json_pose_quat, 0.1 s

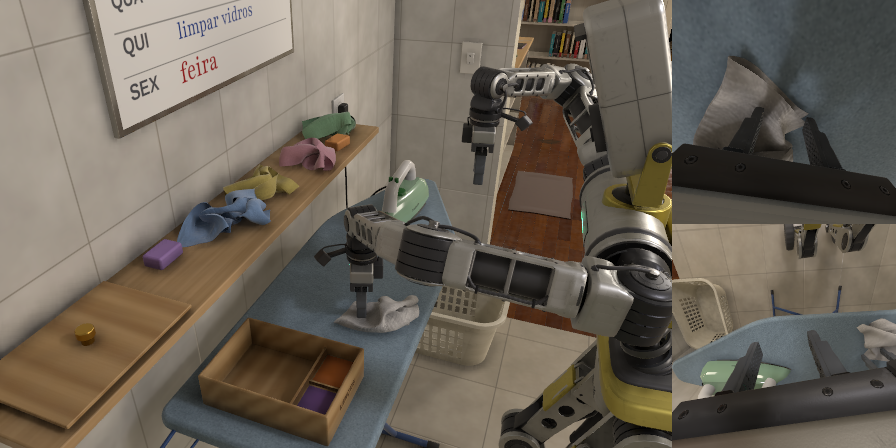R 320 -261 1112, 0 0 -100, -11 99 0, 58. L 515 16 894, 0 0 -100, 28 -96 0, 50. Base. Camera 236 941 1653, 30 -81 -50, -94 -33 -2
{"right": {"position": [0.320, -0.261, 1.112], "rotation": [0.001, -0.057, 0.998, 0.002], "gripper": 0.058}, "left": {"position": [0.515, 0.016, 0.894], "rotation": [0.000, -0.990, -0.143, 0.001], "gripper": 0.050}, "base": [0.000, 0.000, 0.000]}

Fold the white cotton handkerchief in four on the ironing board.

{"left": {"position": [0.515, 0.016, 0.893]}}
